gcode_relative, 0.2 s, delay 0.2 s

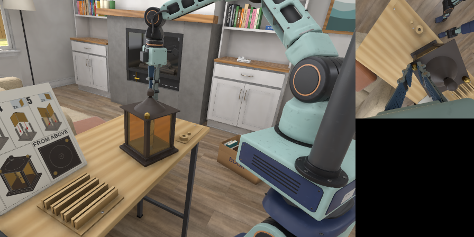R 546 188 1008, 0 -1 -100, -100 2 0, 18. Base. Camera -228 571 1277, 77 -51 -39, -52 -85 8

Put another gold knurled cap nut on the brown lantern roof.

G91 G1 X0.0 Y0.0 Z0.0 A0.0 B0.0 C0.0 S28.1
